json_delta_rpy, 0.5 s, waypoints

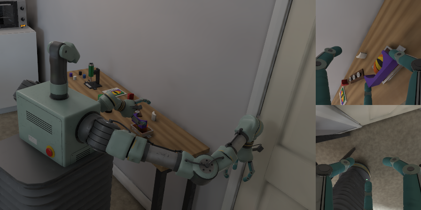R 475 -574 93, 0 4 -100, -87 -50 -2, 70, tips 0 -43 147, 38 22 147, -37 22 147. L 544 1 113, 83 -21 -52, -47 -76 -45, 110, tips 0 57 145, 61 -35 146, -53 -32 146. Base. Camera -704 -921 971, 74 49 -46, 60 -80 11

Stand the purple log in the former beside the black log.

{"right": {"position": {"x": 0.0, "y": 0.1, "z": 0.1}, "rotation": {"roll": -0.1, "pitch": 0.0, "yaw": 0.0}, "grip": 0.50, "thumb": {"thumb_x": 0.0, "thumb_y": -0.2, "thumb_z": 0.0}, "index": {"index_x": -0.9, "index_y": -0.2, "index_z": -0.1}, "middle": {"middle_x": -0.4, "middle_y": 0.1, "middle_z": 0.0}}, "left": {"position": {"x": 9.2, "y": 3.0, "z": -23.8}, "rotation": {"roll": -3.0, "pitch": 0.4, "yaw": 0.5}, "grip": 0.67, "thumb": {"thumb_x": 0.0, "thumb_y": -11.1, "thumb_z": -0.3}, "index": {"index_x": 0.2, "index_y": 0.0, "index_z": -0.2}, "middle": {"middle_x": 12.6, "middle_y": 14.5, "middle_z": 0.0}}, "base": {"forward": 0.0, "left": 0.2, "turn_left": 0.0}}
